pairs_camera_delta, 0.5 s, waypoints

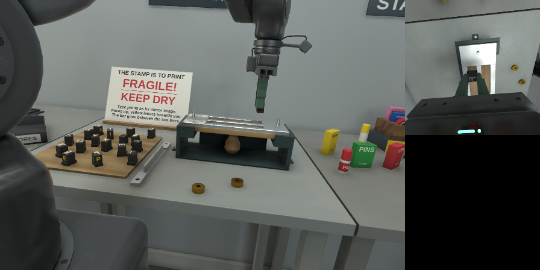R 148 -83 650, -7 95 30, -13 29 -95, 18. Base. Camera 251, 6 -95 -31

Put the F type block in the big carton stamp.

position x=-2 y=+0 z=+1 rotation rx=+0.0 ry=+0.0 rz=-0.1 grip=-7
